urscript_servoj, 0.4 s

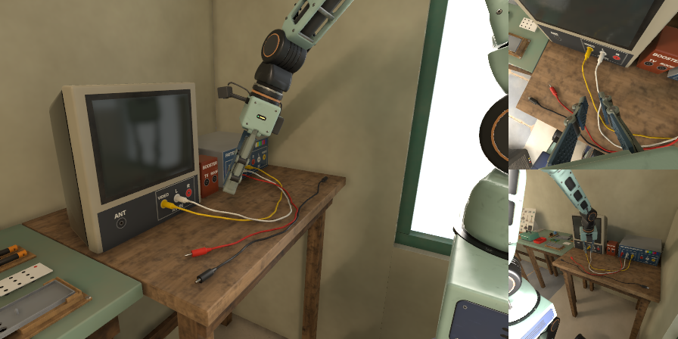R joints 27 18 22 120 19 30 -63, 510 14 100, 29 24 -93, 65 -76 1, 28. Torso joints 239. Camera 106 510 318, 55 -78 -29, -82 -57 0
servoj([0.4725, 0.3123, 0.3876, 2.0870, 0.3308, 0.5179, -1.0968])
rq_move(204)
set_torso([0.239])

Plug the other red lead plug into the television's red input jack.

servoj([0.4250, 0.2844, 0.5286, 2.1796, 0.3617, 0.5076, -1.2413])
